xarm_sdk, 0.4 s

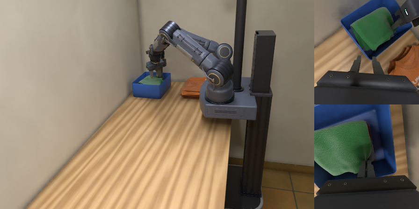R 521 -405 114, 0 0 -100, -29 -96 0, 4. L 514 -192 187, 19 -36 -92, -75 -66 10, 33. Base. Camera 32 1595 809, 23 -88 -41, -97 -23 -5
right.set_servo_cartesian([520.6, -404.9, 114.3, -179.9, 0.1, -17.1])
right.set_gripper_position(30)
left.set_servo_cartesian([514.0, -192.4, 186.7, 173.6, -22.9, -46.2])
left.set_gripper_position(257)
base.move(0.0, 0.0, 0.0)

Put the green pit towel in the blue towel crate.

right.set_servo_cartesian([520.6, -405.1, 114.1, -179.9, 0.1, -17.0])
right.set_gripper_position(0)
left.set_servo_cartesian([512.3, -216.6, 171.6, 167.8, -19.4, -28.3])
left.set_gripper_position(280)
base.move(-0.1, 0.1, 0.0)
